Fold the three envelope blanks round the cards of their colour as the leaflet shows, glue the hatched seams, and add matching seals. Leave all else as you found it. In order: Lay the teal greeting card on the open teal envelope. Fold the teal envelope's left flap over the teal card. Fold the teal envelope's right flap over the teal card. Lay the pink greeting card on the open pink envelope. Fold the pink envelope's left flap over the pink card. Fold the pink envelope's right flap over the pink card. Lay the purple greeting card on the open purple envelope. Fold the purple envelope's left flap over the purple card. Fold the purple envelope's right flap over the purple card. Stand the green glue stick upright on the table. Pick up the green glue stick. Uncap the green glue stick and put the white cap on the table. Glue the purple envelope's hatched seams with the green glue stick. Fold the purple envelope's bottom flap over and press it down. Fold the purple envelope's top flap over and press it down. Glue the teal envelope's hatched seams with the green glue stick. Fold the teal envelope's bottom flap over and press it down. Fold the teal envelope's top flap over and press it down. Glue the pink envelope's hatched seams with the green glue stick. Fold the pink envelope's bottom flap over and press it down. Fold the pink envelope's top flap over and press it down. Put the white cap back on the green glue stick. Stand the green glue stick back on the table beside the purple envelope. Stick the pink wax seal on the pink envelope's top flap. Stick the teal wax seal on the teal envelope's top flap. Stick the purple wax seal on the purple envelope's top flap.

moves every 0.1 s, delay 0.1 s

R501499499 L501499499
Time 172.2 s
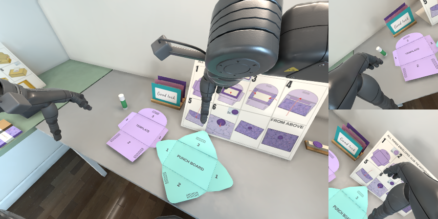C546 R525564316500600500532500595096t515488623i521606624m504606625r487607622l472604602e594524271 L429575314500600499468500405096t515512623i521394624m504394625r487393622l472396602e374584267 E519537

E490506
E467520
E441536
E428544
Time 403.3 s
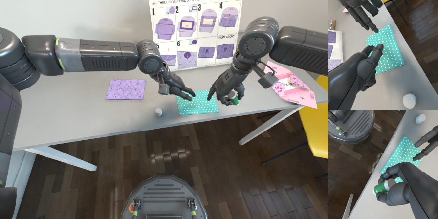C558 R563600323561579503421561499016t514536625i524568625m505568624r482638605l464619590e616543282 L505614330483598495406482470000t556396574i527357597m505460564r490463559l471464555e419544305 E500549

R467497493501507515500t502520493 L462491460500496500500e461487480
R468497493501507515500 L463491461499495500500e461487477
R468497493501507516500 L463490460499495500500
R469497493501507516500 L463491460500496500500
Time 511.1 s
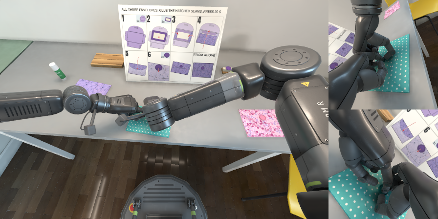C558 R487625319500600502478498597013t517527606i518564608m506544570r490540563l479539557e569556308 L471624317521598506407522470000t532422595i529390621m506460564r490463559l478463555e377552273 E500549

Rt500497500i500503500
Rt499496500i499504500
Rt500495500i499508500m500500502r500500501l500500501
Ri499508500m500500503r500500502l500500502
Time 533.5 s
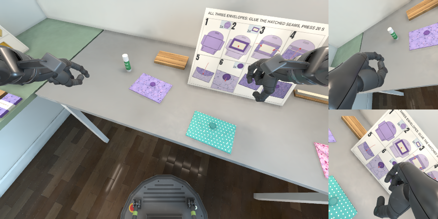C558 R567582318500600501500499600021t516522606i517572608m506543574r490540566l479539559e634542250 L432581318500600500500500400000t532422595i529390621m506460564r490463559l478463555e366536248 E500549

done
